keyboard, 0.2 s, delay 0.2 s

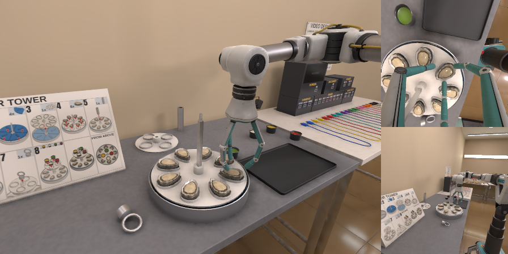R 139 338 537, -1 100 1, 20 2 -98, 55, tips 0 -34 199, 30 17 200, -30 17 200. Base. Camera 1253, 1 38 92, 100 -1 0

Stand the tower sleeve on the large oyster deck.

> a5 r3 w51 i1 e6 j1 x6 thumb 0 -1 0 index 1 1 0 middle -2 1 1
